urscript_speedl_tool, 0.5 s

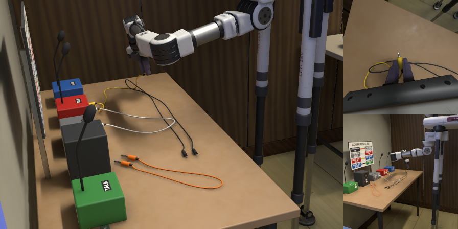R -143 606 1817, 16 97 20, 81 -1 -59, 11. Base. Camera 703, -2 41 91, 100 5 0

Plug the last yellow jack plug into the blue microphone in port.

speedl(in_tool([-0.089, -0.093, -0.023, 0.46, -0.01, -1.68]), a=5)
rq_move(255)
set_base([0.000, 0.000, 0.000])
